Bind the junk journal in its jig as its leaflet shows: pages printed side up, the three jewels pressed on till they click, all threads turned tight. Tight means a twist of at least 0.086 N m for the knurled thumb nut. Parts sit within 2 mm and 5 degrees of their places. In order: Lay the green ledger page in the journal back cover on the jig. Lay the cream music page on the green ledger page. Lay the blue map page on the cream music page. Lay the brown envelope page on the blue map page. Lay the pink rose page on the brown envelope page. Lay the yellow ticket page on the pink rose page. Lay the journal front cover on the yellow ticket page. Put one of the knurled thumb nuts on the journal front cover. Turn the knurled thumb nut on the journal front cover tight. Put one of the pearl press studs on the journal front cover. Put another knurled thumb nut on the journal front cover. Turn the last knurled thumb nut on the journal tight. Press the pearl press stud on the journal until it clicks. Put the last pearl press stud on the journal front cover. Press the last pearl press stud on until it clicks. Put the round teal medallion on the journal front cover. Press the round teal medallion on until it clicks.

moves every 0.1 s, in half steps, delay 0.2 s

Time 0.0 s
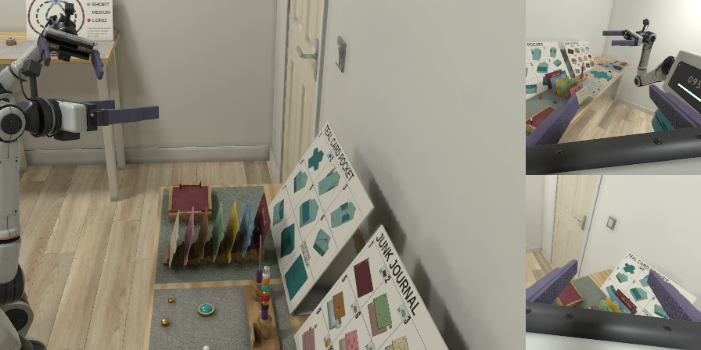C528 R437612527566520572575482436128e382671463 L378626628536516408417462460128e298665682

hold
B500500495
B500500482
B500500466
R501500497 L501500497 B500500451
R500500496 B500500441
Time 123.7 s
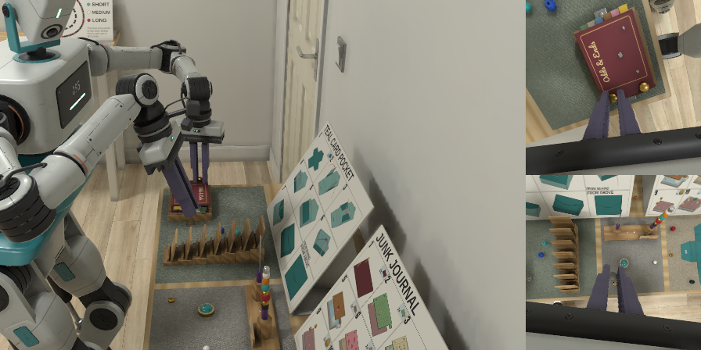C528 R466659507535594497492500400014e406622449 L460701614500600500405500531014e433635685

L500502500500604500500
L500502500500604500500
L500502500500602500500
L500502500500602500500
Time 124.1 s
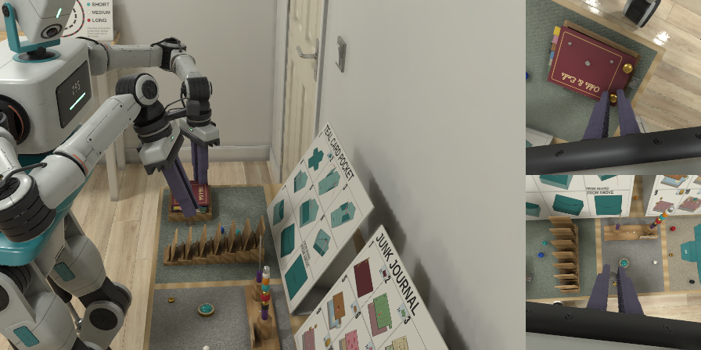C528 R466659507535594497492500400014e406622449 L460701614500600500456500590014e434633685

L500502500500604500500
L500502500502604499500
L500502500502604499500e504488498
L500502500500604500500
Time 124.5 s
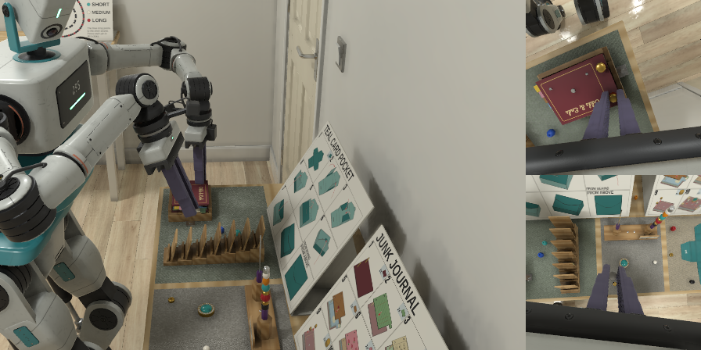C528 R466659507535594497492500400014e406622449 L460701614500600500543500590014e434632685

L500502500500596500510
L500502500502558499508
L500502500500520500500
hold
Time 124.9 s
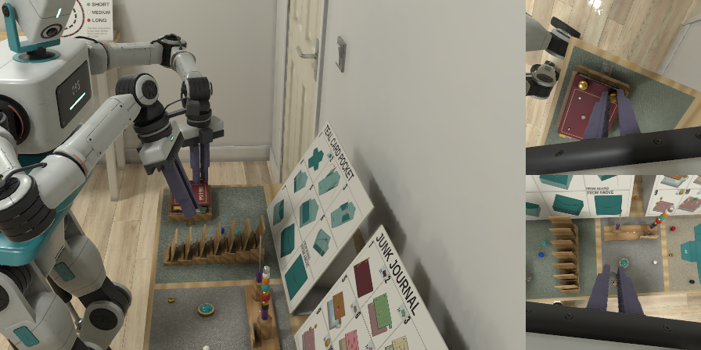C528 R466659507535594497492500400014e406622449 L460701614500600500589500546014e434630685

hold
hold
L500500500502492499500
L500500500500452500500
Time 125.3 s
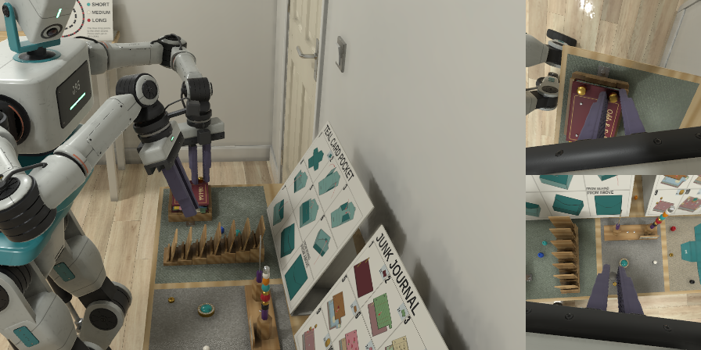C528 R466659507535594497492500400014e406622449 L460701614500600500590500544022e434631685

L500500500500412500500
L501500502500396500500
L500498500500392500500
L500498500500390500500e500500500
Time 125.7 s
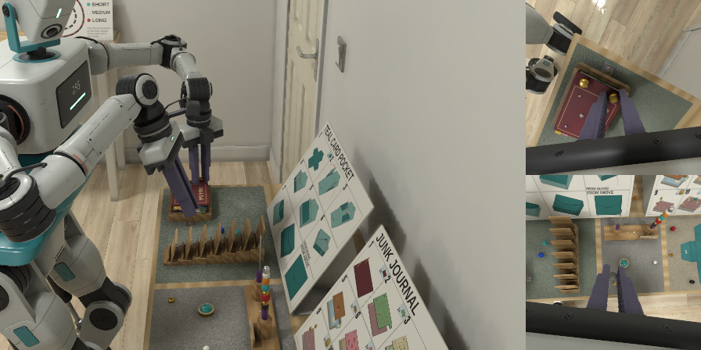C528 R466659507535594497492500400014e406622449 L460701614500600500561500579022e434632685

L500500500500392500500
L500500500500392500500
L500500500500392500500
L500500500500392500500
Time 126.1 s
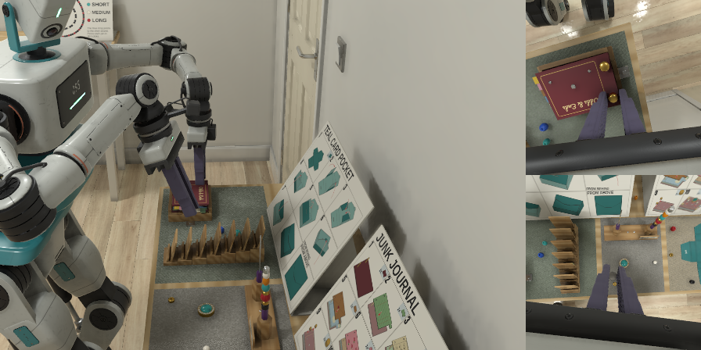C528 R466659507535594497492500400014e406622449 L460701614500600500482500598022e434633684

L500500500497392499500
L499500498497392499500
L500500500500392500500e500502500
L500500500500392500500
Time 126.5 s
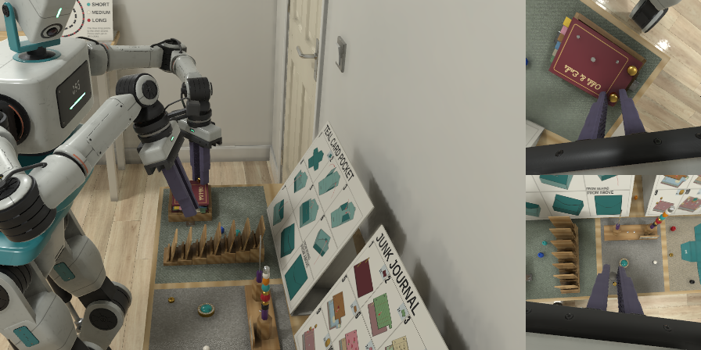C528 R466659507535594497492500400014e406622449 L460701614500600500415500553022e433635685

L500500500500390500500
L500500500500390500500
L500500500500392500500
L500500500500392500500
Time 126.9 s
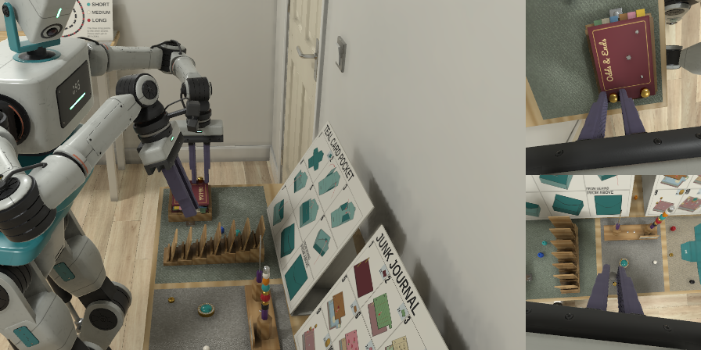C528 R466659507535594497492500400014e406622449 L460701614500600500404500472022e433636684

L500500500500392500500e500500500
L500500500500392500500
L500498500500392500500
L500500500500392500500
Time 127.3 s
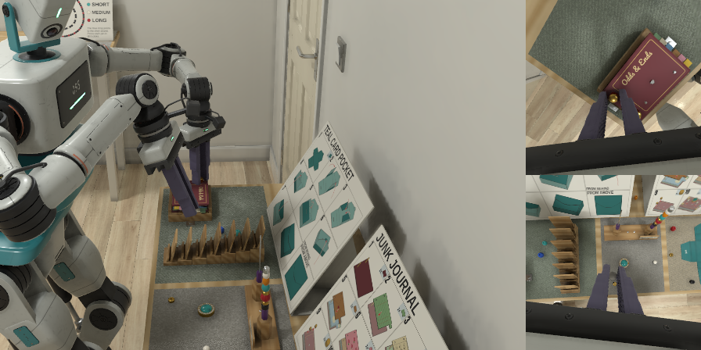C528 R466659507535594497492500400014e406622449 L460701614500600500456500410022e433637684

L500500500500392500500
L500500500500392500500
L500500500500392500500
L500500500500392500500
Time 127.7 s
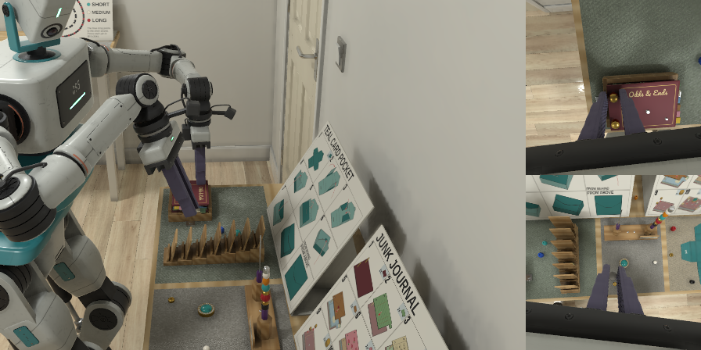C528 R466659507535594497492500400014e406622449 L460701614500600500547500412022e433639684

L500500500500392500500e500502500
L500500500500392500500
L500498500500398500500
L500500500500438500500
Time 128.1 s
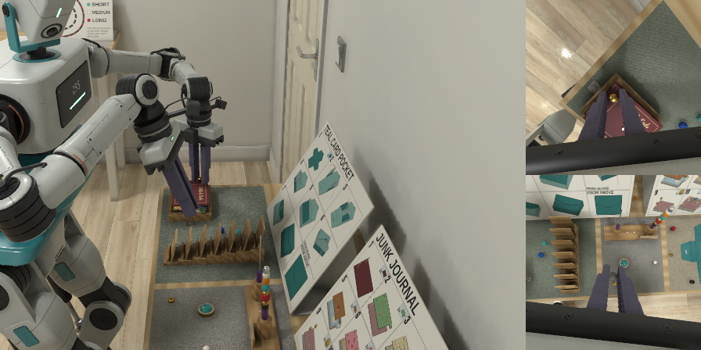C528 R466659507535594497492500400014e406622449 L460701614500600500594500465022e432641684

L500500500500480500500
hold
L500500500500500500478
hold
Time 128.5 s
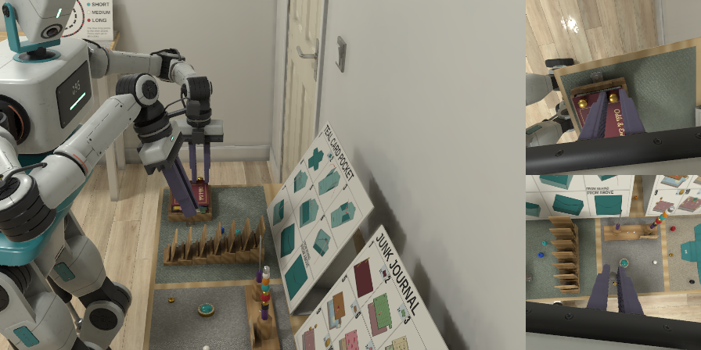C528 R466659507535594497492500400014e406622449 L460701614500600500600500503022e432641684

hold
hold
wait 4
L500500500500546500500
L500500500502592499500
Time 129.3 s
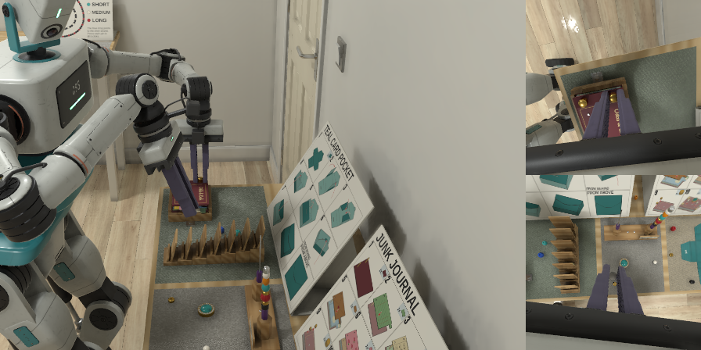C528 R466659507535594497492500400014e406622449 L460701614500600500600500503015e432641684

L500500500502608499500
L500500500500608500500
L500500500500608500500
L500500500500608500500
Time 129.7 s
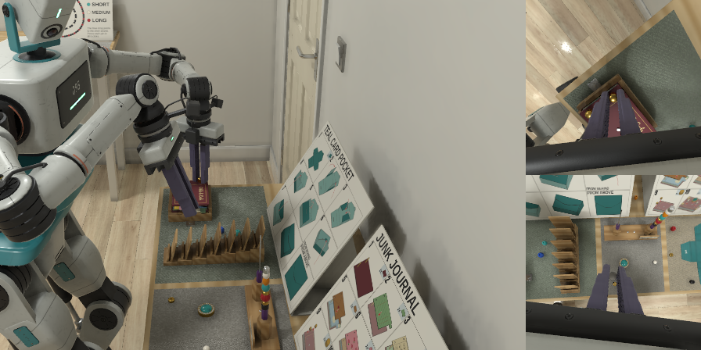C528 R466659507535594497492500400014e406622449 L460701614500600500581500441015e433640684

L500500500500608500500e503486501
L500500500500608500500
L500500500500608500500
L500500500500610500500
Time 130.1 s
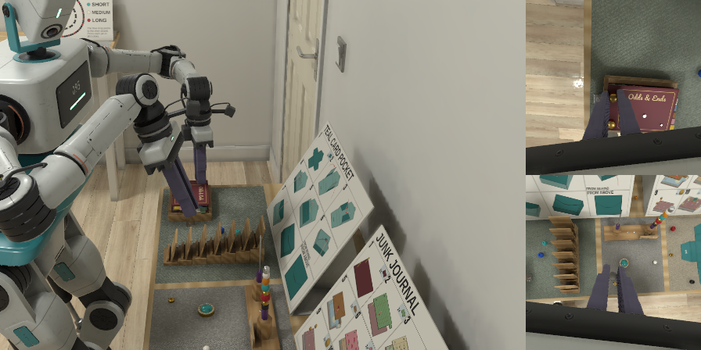C528 R466659507535594497492500400014e406622449 L460701614500600500500500400015e433638684

L500500500500610500500
L500500500500608500500
L500500500500608500500
L500500500500608500500e503486501
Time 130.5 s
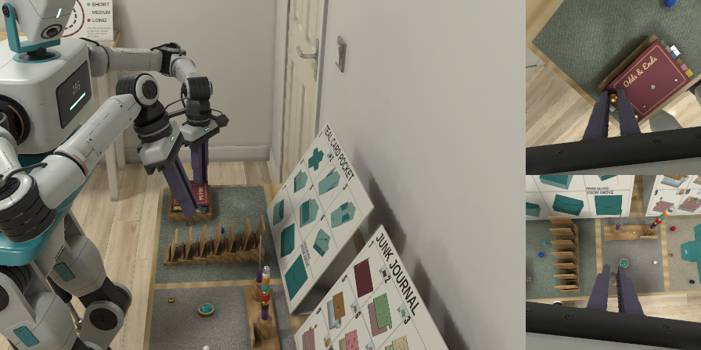C528 R466659507535594497492500400014e406622449 L460701614500600500433500426015e433637684

L500500500500608500500
L500500500500608500500
L500500500500608500500
L500500500500608500500
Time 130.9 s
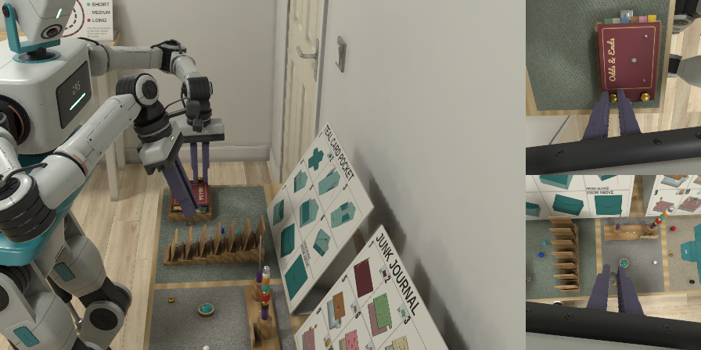C528 R466659507535594497492500400014e406622449 L460701614500600500400500500015e434634684

L500500500500608500500
L500500500500610500500
L500500500500610500500
L500500500499608498500e499488503
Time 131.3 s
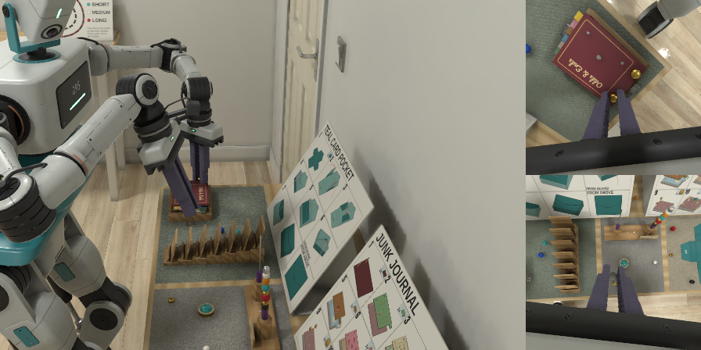C528 R466659507535594497492500400014e406622449 L460701614500600500432500574015e434634684

L500500500499608498500
L500500500500608500500
L500500500500608500500
L500500500500608500500
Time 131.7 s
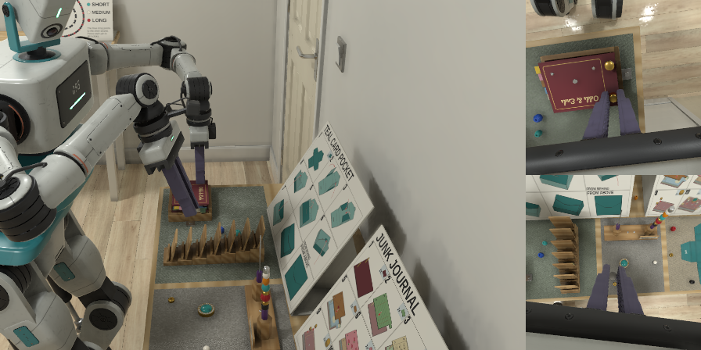C528 R466659507535594497492500400014e406622449 L460701614500600500510500600015e434632685

L500500500500608500500
L500500500500602500510
L500500500500562500508
L500500500500520500500
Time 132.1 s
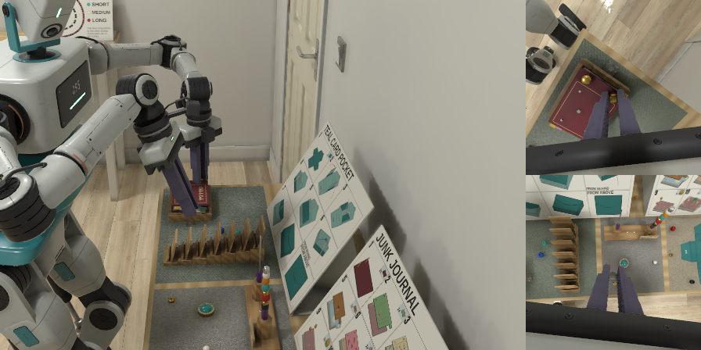C528 R466659507535594497492500400014e406622449 L460701614500600500580500560015e434631685

hold
hold
hold
L500500500500492500500
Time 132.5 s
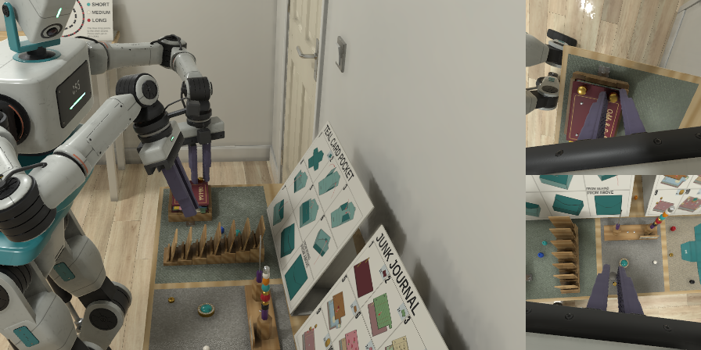C528 R466659507535594497492500400014e406622449 L460701614500600500589500545023e434631685

L500500500500454500500
L500500500500414500500e500500500
L500500500500396500500
L502500499500392500500
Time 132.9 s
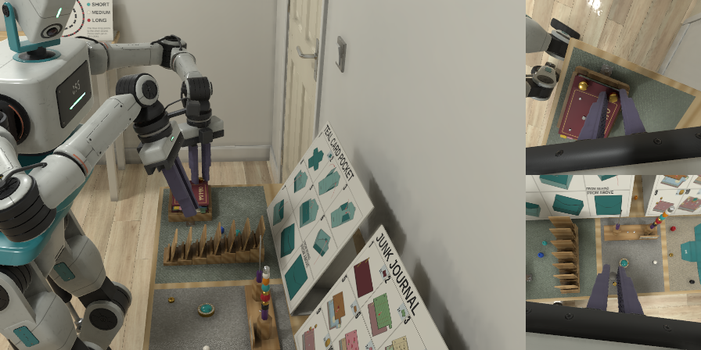C528 R466659507535594497492500400014e406622449 L460701614500600500569500573023e434631685

L500500500500390500500
L500500500500390500500
L500500500500392500500e500500500
L500500500500392500500
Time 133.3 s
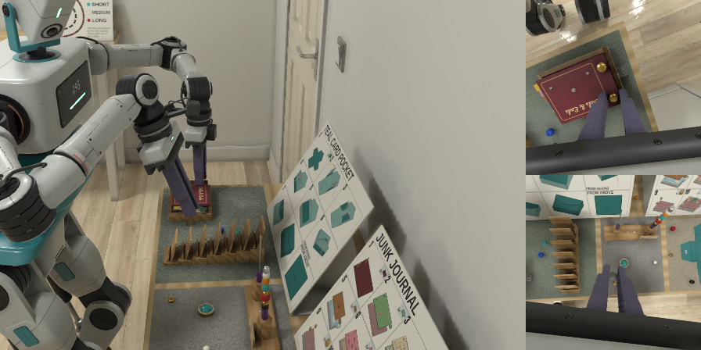C528 R466659507535594497492500400014e406622449 L460701614500600500492500600023e434633685

L500500500500392500500
L500500500500392500500
L500500500500392500500
L500500500500392500500
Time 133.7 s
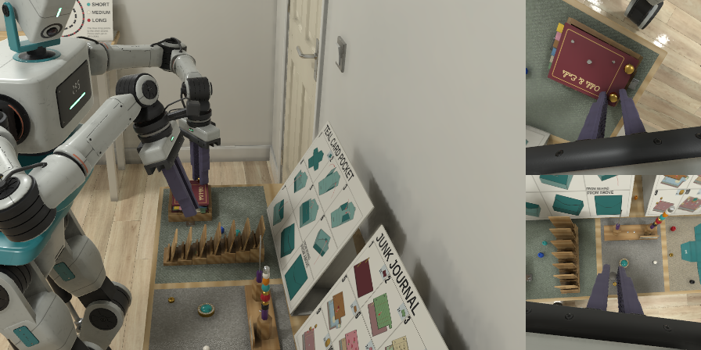C528 R466659507535594497492500400014e406622449 L460701614500600500421500561023e434634684

L500500500499392498500
L500500500499392498500e497502504
L500500500498392501500
L500500500498392501500
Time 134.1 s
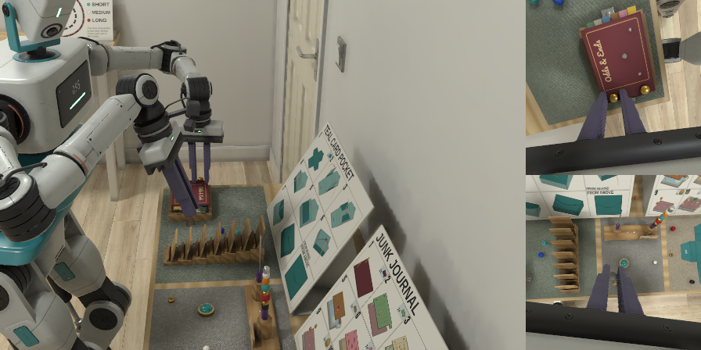C528 R466659507535594497492500400014e406622449 L460701614500600500402501482023e434635684

L500500500500390500500
L500500500500390500500
L500500500500392500500
L500500500500392500500e500502500
